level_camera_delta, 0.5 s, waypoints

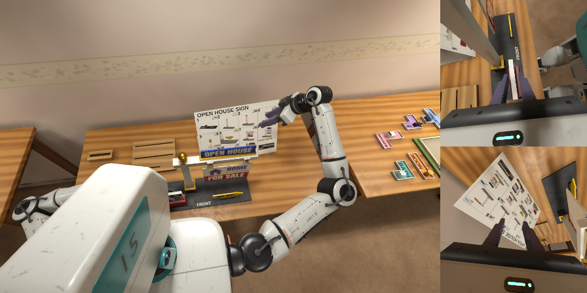R 209 694 534, -44 85 28, -54 0 -84, 50. L -194 869 258, 49 87 8, 15 1 -99, 29. Base. Camera 1008, 2 87 50, 100 -2 0

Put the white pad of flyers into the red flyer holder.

R500500500 L494447501500499500500 B500500500
